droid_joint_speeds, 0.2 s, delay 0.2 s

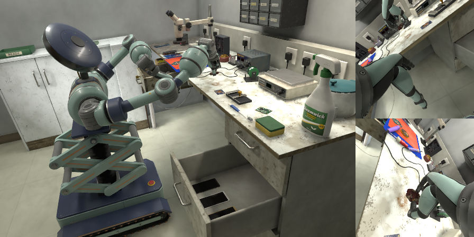R joints 100 13 -60 47 80 -80 -32, 722 -81 464, 23 -12 -97, 49 87 1, 18, tips 17 24 107, 17 69 108, 6 44 66, -10 42 59. L joints 124 17 -98 114 83 -84 98, 452 -29 392, 0 0 -100, -100 0 0, 96, tips 15 12 123, 21 -106 124, 4 -106 125, -13 -107 122. Torso joints 8. Camera 160 -1258 910, 23 85 -48, 95 -31 -9

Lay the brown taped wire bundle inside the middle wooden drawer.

[-0.10, 0.65, -0.01, 0.95, -0.14, -0.16, 0.81, 0.97, 0.000, 0.008, -0.007, 0.004, -0.009, -0.004, 0.000, -0.004, 0.007, 0.000, 0.001, 0.007, 0.00, 0.01, 0.00, 0.00, 0.00, 0.00, 0.00, 0.00, 0.000, 0.000, 0.000, 0.000, 0.000, 0.000, 0.000, 0.000, 0.000, 0.000, 0.000, 0.000, 0.000]
